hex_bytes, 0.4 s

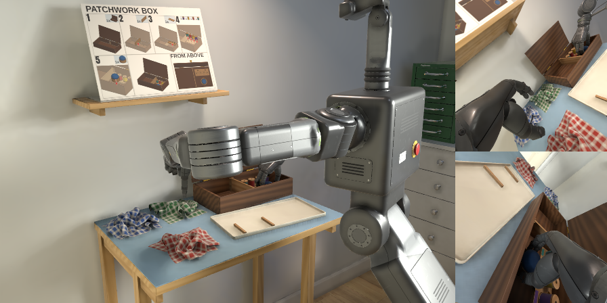R 156 567 1555, -9 99 14, -85 0 -52, 47, tips 16 15 124, 24 77 125, 7 77 125, -10 43 56, -22 42 51. L -140 402 1166, -5 94 33, 12 34 -93, 73, tips 15 -2 125, 24 -90 126, 6 -91 125, -10 -40 66, -21 -39 60. Base. Camera 604, 0 26 97, 100 2 0

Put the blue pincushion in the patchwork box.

808800836800800800AAE8008008008008008008008008008008008008008008007FD8048008008008003C9800800800800800800800800800800800800800800800800800800
